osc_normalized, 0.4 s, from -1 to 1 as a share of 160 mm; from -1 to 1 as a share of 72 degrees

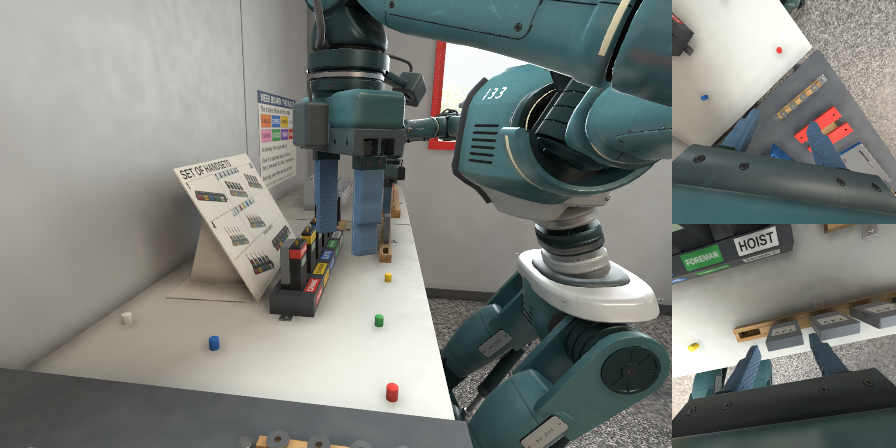R 286 -304 129, 0 0 -100, 0 -100 0, 67. L 327 395 252, 0 0 -100, -56 83 0, 67. Base. Camera 288 727 346, 13 -96 -26, -99 -14 2

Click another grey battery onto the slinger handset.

[0.002, -0.002, -0.041, 0.000, 0.000, 0.000, -0.23, 0.000, 0.000, 0.000, 0.000, 0.000, 0.000, -0.21, 0.000, 0.000, 0.000]
